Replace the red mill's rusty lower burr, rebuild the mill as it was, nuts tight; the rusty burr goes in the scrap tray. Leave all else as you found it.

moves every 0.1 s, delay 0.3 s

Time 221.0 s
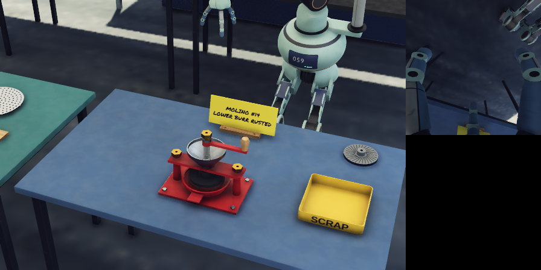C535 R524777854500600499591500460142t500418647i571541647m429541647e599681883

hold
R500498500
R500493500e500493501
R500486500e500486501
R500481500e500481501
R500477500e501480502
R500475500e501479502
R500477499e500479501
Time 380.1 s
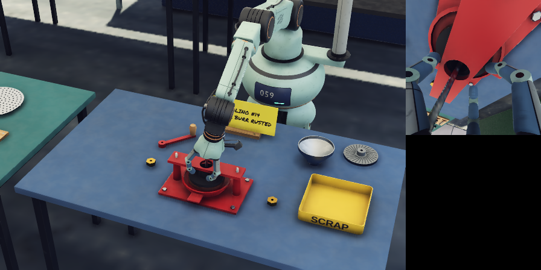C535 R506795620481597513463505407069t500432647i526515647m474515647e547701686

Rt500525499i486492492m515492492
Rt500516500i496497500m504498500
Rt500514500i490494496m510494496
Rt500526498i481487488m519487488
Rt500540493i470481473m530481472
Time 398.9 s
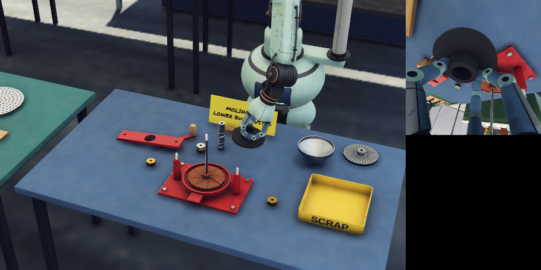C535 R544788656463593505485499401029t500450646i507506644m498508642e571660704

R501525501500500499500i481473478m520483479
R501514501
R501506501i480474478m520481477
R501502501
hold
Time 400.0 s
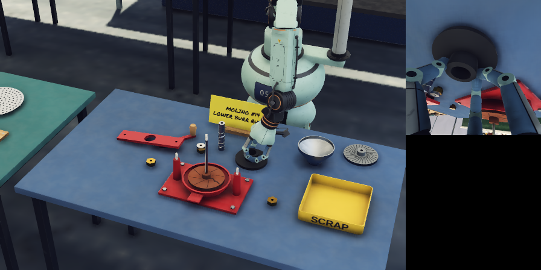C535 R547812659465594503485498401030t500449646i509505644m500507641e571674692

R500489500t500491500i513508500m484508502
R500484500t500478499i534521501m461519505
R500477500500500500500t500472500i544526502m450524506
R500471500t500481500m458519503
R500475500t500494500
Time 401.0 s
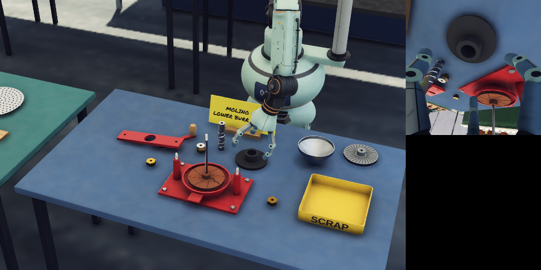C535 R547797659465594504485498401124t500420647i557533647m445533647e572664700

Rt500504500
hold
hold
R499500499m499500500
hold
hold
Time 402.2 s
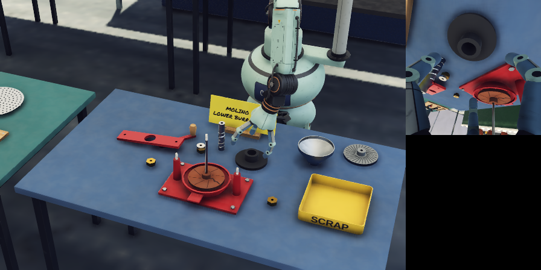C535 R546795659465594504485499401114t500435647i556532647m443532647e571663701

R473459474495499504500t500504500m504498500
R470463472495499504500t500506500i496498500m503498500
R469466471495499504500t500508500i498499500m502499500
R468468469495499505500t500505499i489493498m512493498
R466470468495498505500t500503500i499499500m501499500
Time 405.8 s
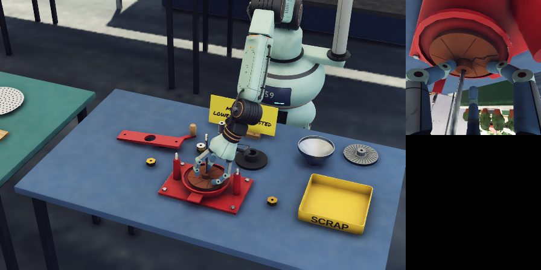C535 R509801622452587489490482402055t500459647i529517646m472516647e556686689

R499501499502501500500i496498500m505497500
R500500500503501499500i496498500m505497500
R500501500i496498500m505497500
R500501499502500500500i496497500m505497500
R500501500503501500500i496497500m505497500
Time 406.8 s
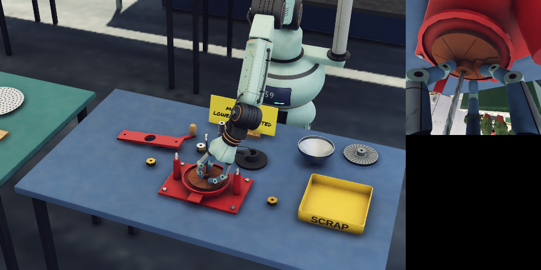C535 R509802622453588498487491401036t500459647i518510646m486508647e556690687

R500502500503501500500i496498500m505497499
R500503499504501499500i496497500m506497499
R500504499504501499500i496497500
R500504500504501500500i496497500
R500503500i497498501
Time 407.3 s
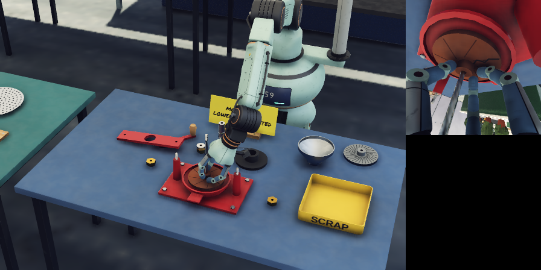C535 R508802622454589503486496401027t500459647i513508647m492504647e556693685

Ri497498501m501500500
Ri496498501
Rt500506498i494497496m509496495
Rt500519495i482489486m523488484
Rt500529489i472483472m534482469
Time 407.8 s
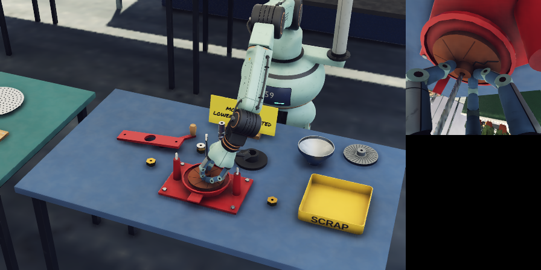C535 R509803622454589508485502401021t500459647i507504647m494502647e556697684

Rt500530488i469483469m535482465
Rt500530488i469484470m536481465
hold
R501497499
R501492499
R500482499m535481466
R500470499
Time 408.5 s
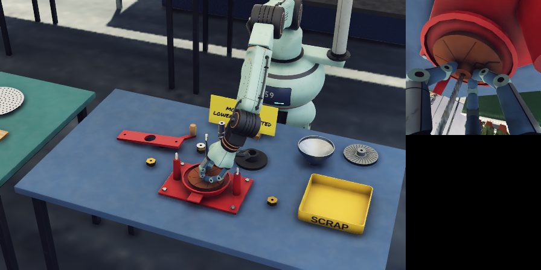C535 R508804622454589508485502401015t500463646i505501645m495501647e556697684

R501459498
R501450498
R501447498
R501447498i469484471
R501451498
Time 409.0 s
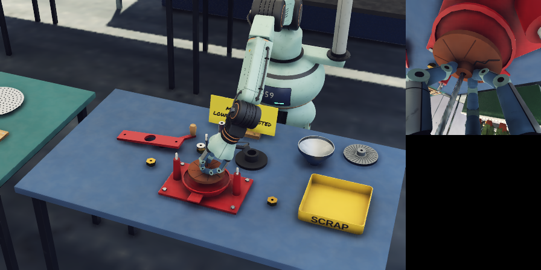C535 R508794622454589508485501401015t500463646i505501645m495501647e556690687

R501454498
R501463498
R501474498
R501484498
hold
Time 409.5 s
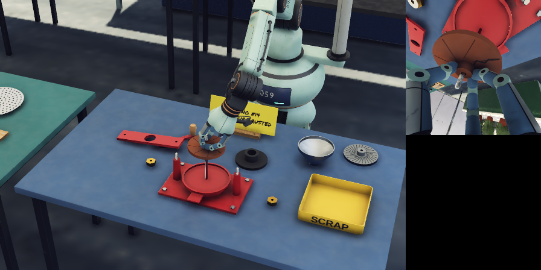C535 R508770622455589508485501401015t500463646i505501645m495501647e558678693

hold
hold
R501492499
R501487499
R501476498
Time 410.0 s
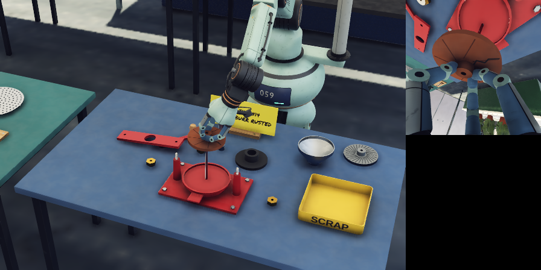C535 R508764622454589508485501401015t500463646i505501645m495501647e559675694

R503467498
R511468497
R521477497
R535492495500499500500
R546504493500498500500
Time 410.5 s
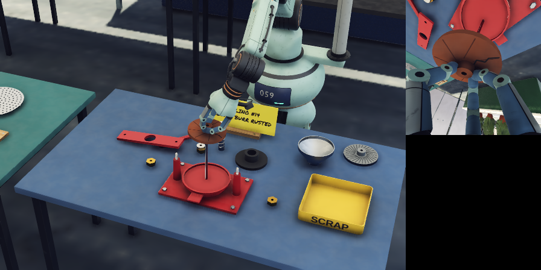C535 R509754621454589508485501401014t500463646i504501644m496502647e559673696

R552511492500498500500
R551514492500498499500
R550517492501497499500
R550519492501497499500
R549518492500497500500
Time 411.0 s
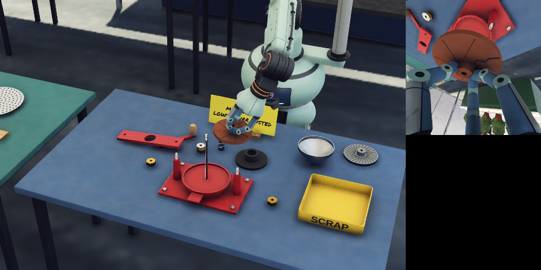C535 R531755618454589506488500401014t500464646i504502644m496501647e569670695

R548519493500497500500
R549520493500497499500
R549521493500497499500
R548521493500497499500m534481465
R548523493500497499500
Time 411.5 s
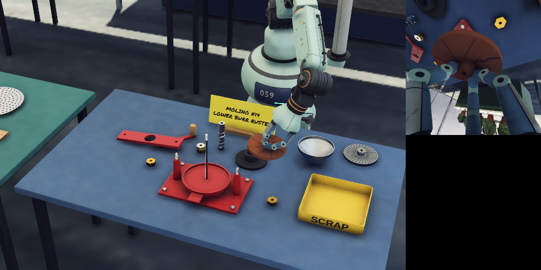C535 R558767613454589504493501400014t500464646i503502644m496502647e581675691

R547522493
R547523493500498499500
R547524493500497499500
R547525493500497500500
R545524493499498500500
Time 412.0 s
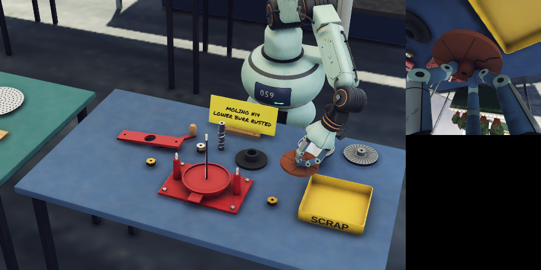C535 R584780609455589501498500400013t500464646i503502644m497502647e594685686

R541523494499498499500
R530519496
R517513497
R507505499
R502499500
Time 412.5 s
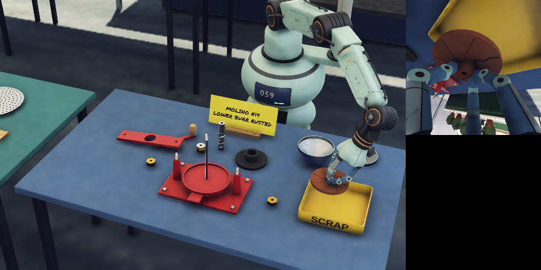C535 R607794605456590498502499400013t500464646i504502644m497502647e607703682

hold
hold
R500498501501500500500
hold
R500499500500500500500
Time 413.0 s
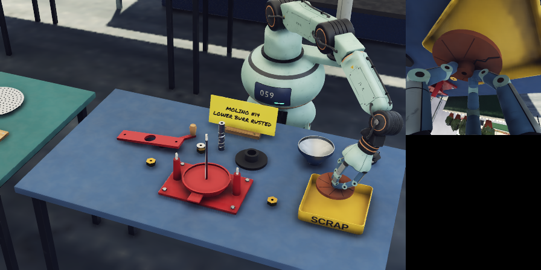C535 R610797605456590498502499400013t500464646i503502644m497502647e610708682

R501503500499500499500
R501511500498500498500
R501521500
R500525500
R500523501
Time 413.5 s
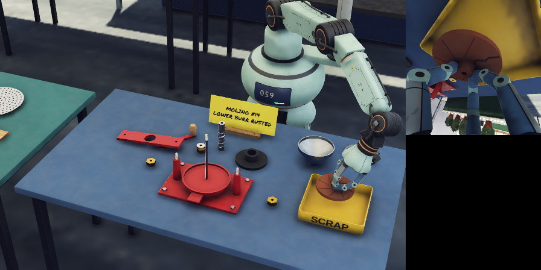C535 R611799605457590497502498400013t500464646i504502644m497501647e610709681

R501516501
R501510501
R501503500
hold
R500498501
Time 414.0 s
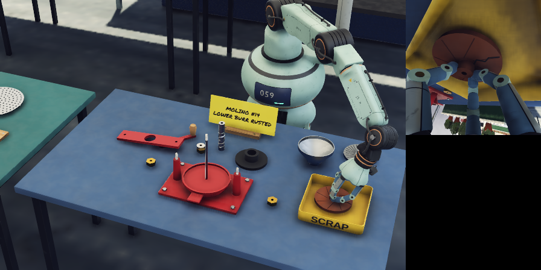C535 R611811605458591497502497400013t500464646i503502644m497502647e610717680

hold
hold
R500499501t500515496i483490488m520489486
R500497500t500501500i499500500m501500500
R500494500t500498500i502501500m498501500
R500490500t500496500i504502500m496502500
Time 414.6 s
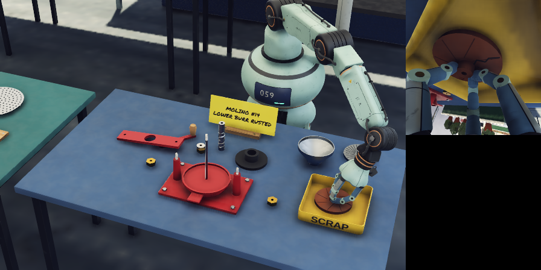C535 R611812604458591496502497400013t500464646i503502644m496501647e610717680

R500482501t500490500i515508500m485507499
R500475501t500477500i532518501m470518499
R500469501t500483500i531518501m469519499
R502465504t500493500i523513501
R510470517499501501500t500504500
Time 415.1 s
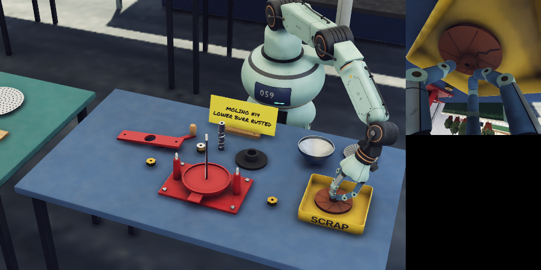C535 R611806604458591496502497400030t500456646i511506645m489506647e610714681

R518478531497501501500t500508500
R523488541497502502500t500509500
R525493546496503502500t500508500
R526498547496503502500
R526500547496503502500
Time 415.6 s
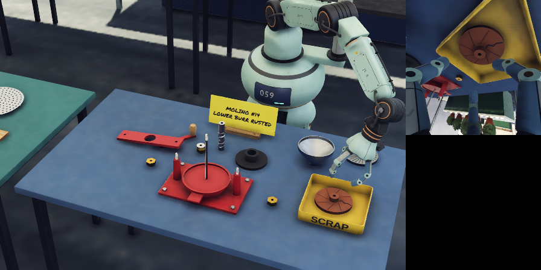C535 R616791614457590494501494400078t500448646i539522646m461523646e611696686

R527502547495503502500
R527503548495503502500
R526504547496503503500
R526505547496503503500
R526506546497503502500
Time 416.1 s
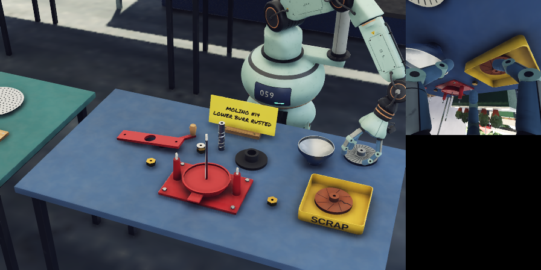C535 R630791640453587488496484401074t500455646i539522646m461523646e620679698

R524506542497503501500
R518504533498502501500
R512503521
R506502509
hold
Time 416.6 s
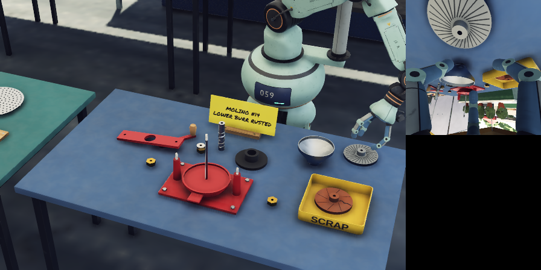C535 R644794664449584484492477403074t500455646i539522646m461523646e632675709

hold
R500505500
R501512500
R501519499
R501524499
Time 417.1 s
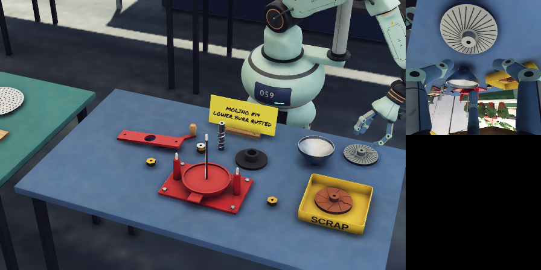C535 R646795668448584484492477403074t500455646i539522646m461523646e635675711

R501524499
R500522500
R500516500
R500511500
R500506500
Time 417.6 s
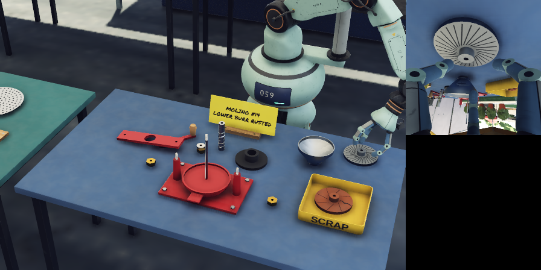C535 R646806668448584484492477403074t500455646i539522646m461523646e638682708

hold
hold
hold
Rt500505500i496498500m504497500
R500501499
R500501499501500500500i496498500
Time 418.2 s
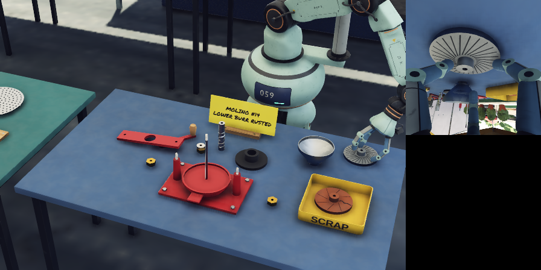C535 R646810668448584484492477403074t500455646i539522646m461523646e639686707

R500501499502501500500t500505500i496498500m504498500
Ri496498500m504498500
R500501500502500499500t500501500i496498500m504498500
R500501500502500499500t500499500i496498500m504498500
R500501499502501500500i496498500m504498500
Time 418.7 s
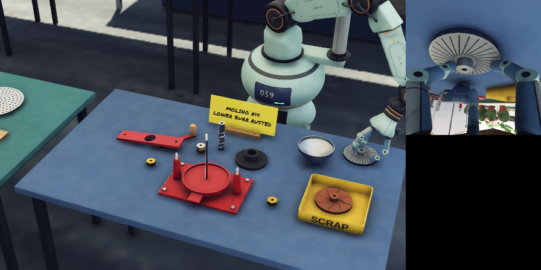C535 R646810667448584486491478403063t500460646i534520646m465520646e639687707

R500501499502501500500i496498500m504498500
R499501500502501500500i496498500m504498500
R499500500502501500500i496498500m504498500
R500500499503500499500i496498500m504498500
R500501499503500499500i496498500m504498500
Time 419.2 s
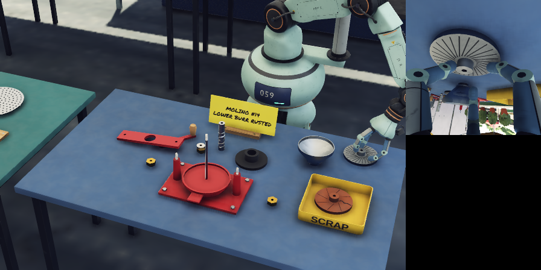C535 R646811667449585490490482402055t500460646i529517646m471517646e639687706

R500501499502501500500i496498500m504498500
R500501500502501500500i496498500m504498500
R500501500503501499500i496497500m504498500
R500501499503501499500i496497500m504498500
Ri496497500m504498500
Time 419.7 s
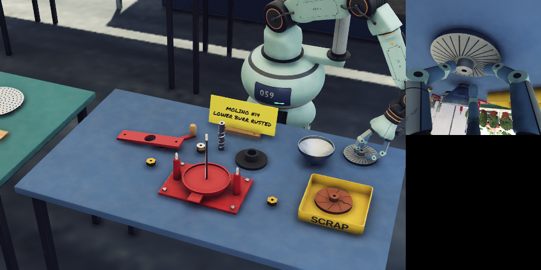C535 R646811667449586494489487402047t500460646i523514646m476514646e638688704

R499501500502500500500i496498500m504497500
R499502500503501500500i496498500m504497500
R499502500504501500500i496498500m504497500
R500501499503501499500i496498500m504498500
R500502499504501499500i496498500m504498500
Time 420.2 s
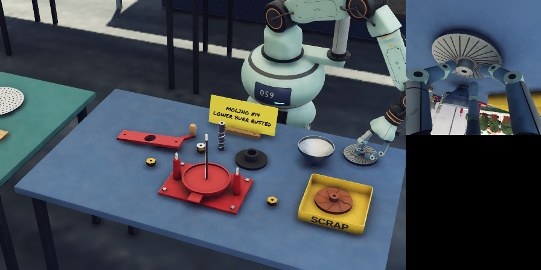C535 R646812667450587499488491401039t500460646i518510647m482511646e637689703

R500503500504501499500i496498500m504498500
R500504499504501499500i496497500m504498500
R500504499504501500500i497497500m504497500
R499503500i498498501m504497500
Ri498498501m504497500
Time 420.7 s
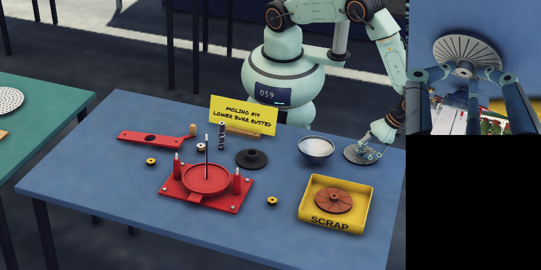C535 R646813667451587506486499401030t500460646i511507646m487508647e636692701

Rm504498500
Ri498498501m505498500
Ri501500500m502499499
R500501500t500513497i488493492m515492490
Rt500525493i476486480m527485478
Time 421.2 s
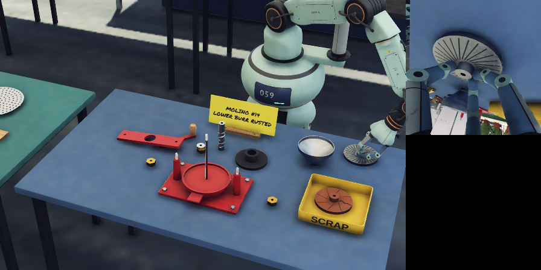C535 R646814667451587509485501401021t500460646i505504646m492504647e636693700

Rt500525491i474485478m528485476
Rt500522492i476487480m527486478
Rt500523492i475486479m528486477
Rt500526490i472484475m530484473
Rt500529488i470483471m533483469
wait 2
R500496500
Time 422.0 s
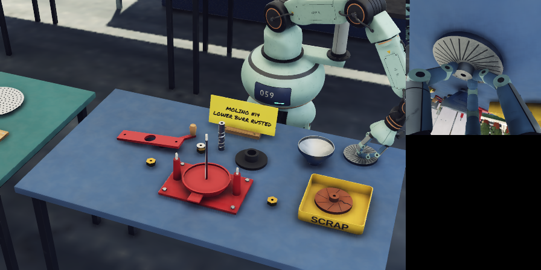C535 R646814667451587509485501401015t500464646i504502645m494502646e636693700

R500492500t500528489
R500482500
R500475500
R501472500
R501478500
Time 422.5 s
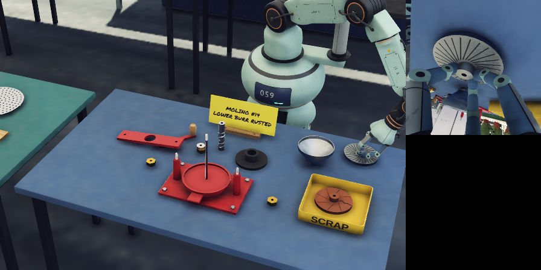C535 R646812667451587508485501401015t500465645i504503645m494502646e636692700

R501487500
hold
hold
R499490499
R497480499
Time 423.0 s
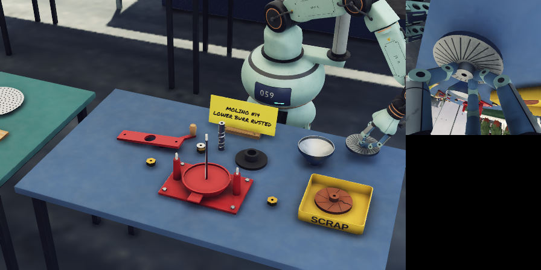C535 R646803667451587508485501401015t500465645i504503645m494502646e634685703

R488468496
R477460493
R468459490
R462462488501500499500
R458468487
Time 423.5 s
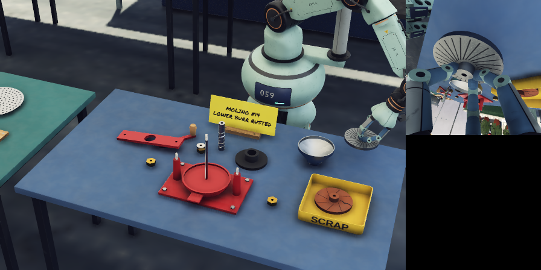C535 R642793666451587508485501401015t500465645i504503645m494502646e631680704

R455471486
R453474485
R453476484500500500500
R453478485
R452479485500500500500
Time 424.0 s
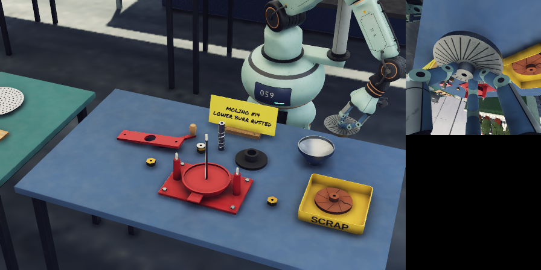C535 R620776659453588508485501401015t500465645i504503645m494502646e614665707

R451481485
R452482484
R452483484500500500500
R451484484
R451486485499500500500
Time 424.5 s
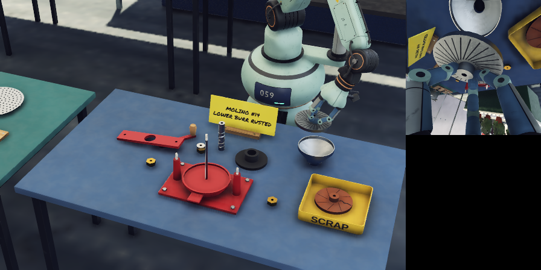C535 R593766650453588508485501401015t500465645i504503645m494502646e599657708

R450486484
R450486484500500500500
R449487483
R450489484500500500500
R450490484
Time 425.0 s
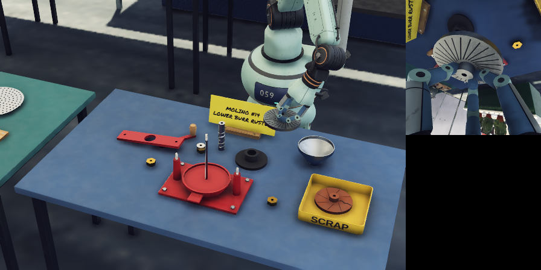C535 R566759641454589507485500401015t500465645i504503645m494502646e586655708

R449490484500500500500
R449491484
R449493484
R450495484499500500500
R452498484
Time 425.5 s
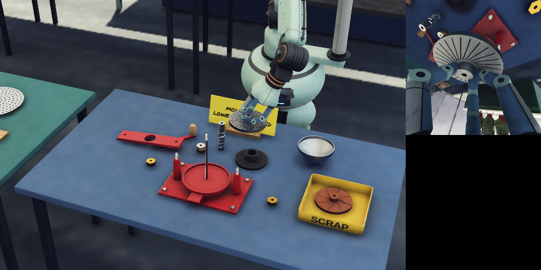C535 R538754632455589507485500401015t500465645i504503645m494502646e574659705

R454500485m531482470
R467504490
R482506494
R494503498
hold
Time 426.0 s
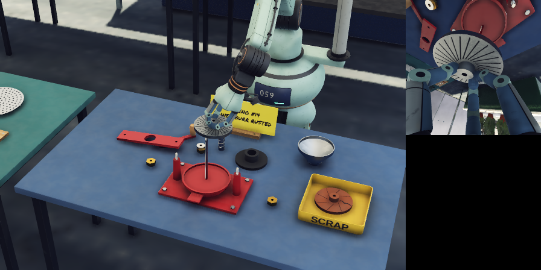C535 R511754623455589507484499401014t500465645i503503644m496503645e562668699

R501497500
hold
hold
R502501501
R502504502500500500500
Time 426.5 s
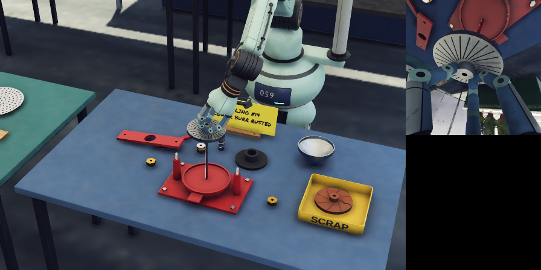C535 R508756622455589506485499401014t500465645i503503644m495502645e559671697

R501505501
R501504501
R501503500
R501503500
hold
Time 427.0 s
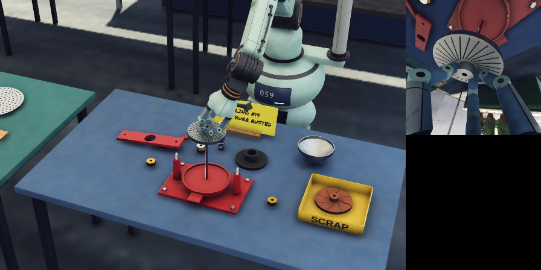C535 R508759622455589506485499401013t500465645i502503644m495502646e559672697

hold
hold
R500504501
R500512501
R500525500
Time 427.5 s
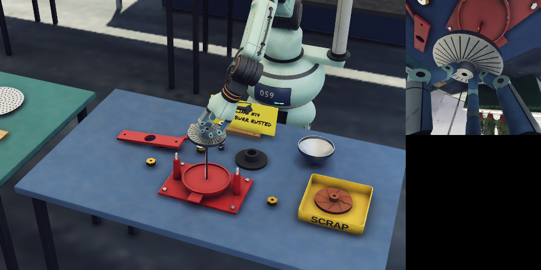C535 R508760623455589506485499401013t500465645i502503644m495502646e559672696

R500536500
R501550500500500499500i473483473
R500557499
R501547500
R501545500
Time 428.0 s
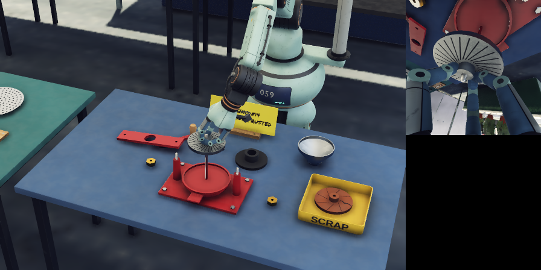C535 R508773623455589506485499401013t500465645i501503644m495502645e558676694

R501541500
R501533500
R501521500
R501510500
R501501500
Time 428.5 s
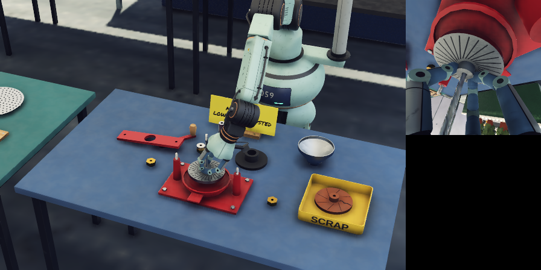C535 R508799622455589506484499401013t500465646i501503644m496501645e556691687

hold
hold
R501499500t500515496i485490488m517491487
R501497500t500501500i499500500m501500500
R501493500t500498500i502501500m498501500
R500489500t500496500i504502500m497502500
